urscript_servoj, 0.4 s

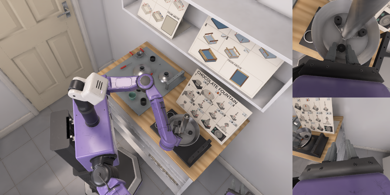R joints 111 65 64 65 135 66 -88, 660 -404 255, 55 65 -53, 76 -65 0, 31. L joints 99 -6 74 84 31 123 91, 484 -52 116, 43 41 -81, 69 -72 1, 32. Torso joints 778. Base. Camera 200 -490 1325, 12 52 -85, 98 -22 0
servoj([1.9372, 1.1330, 1.1184, 1.1367, 2.3630, 1.1580, -1.5315]) # right
rq_move(170) # right
servoj([1.7220, -0.1081, 1.2979, 1.4714, 0.5414, 2.1504, 1.5828]) # left
rq_move(169) # left
set_torso([0.778])
set_base([0.000, 0.000, 0.0000])

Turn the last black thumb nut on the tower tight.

servoj([1.9361, 1.1324, 1.1186, 1.1348, 2.3638, 1.1590, -1.5331]) # right
servoj([1.7889, -0.0279, 1.2110, 1.7543, 0.3873, 1.9747, 1.5368]) # left
set_base([0.000, 0.000, -0.0003])
